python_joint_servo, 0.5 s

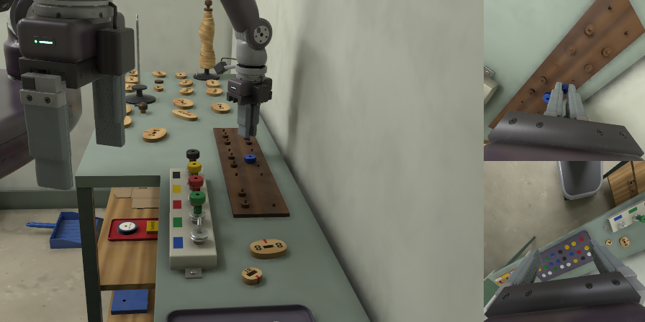R joints 5 -6 21 113 0 52 -5, 353 -214 265, 0 0 -100, 0 100 0, 94. L joints 40 34 29 84 0 33 -77, 386 458 64, 0 -1 -100, 61 80 0, 12. Torso joints 682. Base. Camera 572 -601 442, -17 91 -39, 98 20 5
right.servo_j([0.091, -0.100, 0.361, 1.973, -0.001, 0.909, -0.091])
right.gripper.move(0.094)
left.servo_j([0.691, 0.593, 0.511, 1.467, 0.007, 0.572, -1.349])
left.gripper.move(0.012)
torso.move(0.682)
base.move(0.000, 0.000, 0.000)

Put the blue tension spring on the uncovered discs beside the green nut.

right.servo_j([0.092, -0.099, 0.361, 1.972, 0.000, 0.908, -0.092])
left.servo_j([0.409, 0.356, 0.590, 1.720, 0.003, 0.480, -0.784])
left.gripper.move(0.010)
